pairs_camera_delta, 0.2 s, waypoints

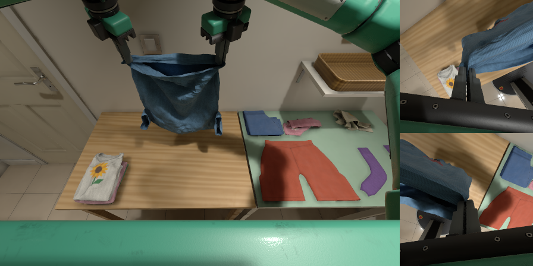R 60 -216 470, -1 46 89, 84 -48 26, 2. L -211 -219 471, 0 45 89, 75 59 -30, 3. Base. Head 0 53. Camera 782, 0 -60 -80

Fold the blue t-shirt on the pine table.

R: position x=+0 y=+0 z=+0 rotation rx=+0.0 ry=+0.0 rz=+0.0 grip=+2 | L: position x=+0 y=+0 z=+0 rotation rx=+0.0 ry=+0.0 rz=+0.1 grip=-2 | base forward=+0 left=+0 turn_left=+0.0 | head pan=-0.1 tilt=+0.0
